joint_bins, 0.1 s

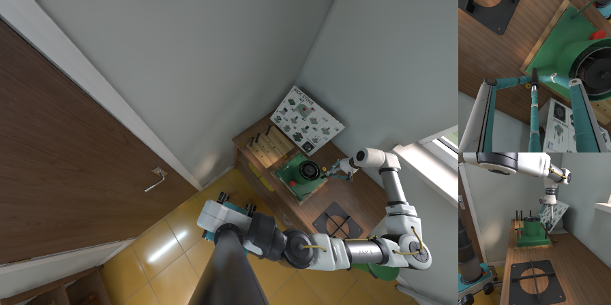R joints 77 73 -84 86 -94 83 128, 501 -456 163, 0 0 -100, 42 91 0, 20, tips 0 -17 198, 15 8 199, -13 8 198. Torso joints 442. Base. Camera 32 10 1142, 34 15 -93, 39 -92 -1

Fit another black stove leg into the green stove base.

130 128 129 128 128 130 128 38 128 127 129 129 128 129 127 128 129 128 128 128 128
